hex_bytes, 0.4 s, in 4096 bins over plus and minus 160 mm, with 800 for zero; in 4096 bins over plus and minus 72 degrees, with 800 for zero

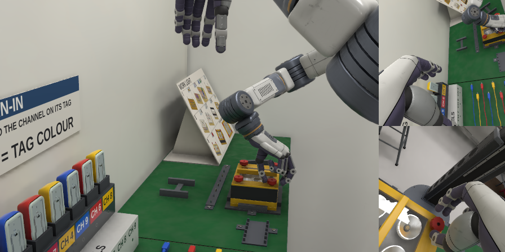R 234 449 1175, 1 100 -1, 98 -1 -21, 32, tips 15 25 124, 24 71 125, 7 72 125, -10 40 66, -21 39 60. L 36 59 779, 0 100 0, 22 0 -98, 96, tips 15 12 123, 21 -106 124, 4 -106 125, -13 -107 122, -28 -104 102. Base. Camera 538, 0 25 97, 100 -2 0

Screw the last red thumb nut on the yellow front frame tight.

7E77E07FD814801801B5B8147F380E80178F8018007A7801800800800800800800800800800800800800000800800800800800800800800800800800800800800800800800800
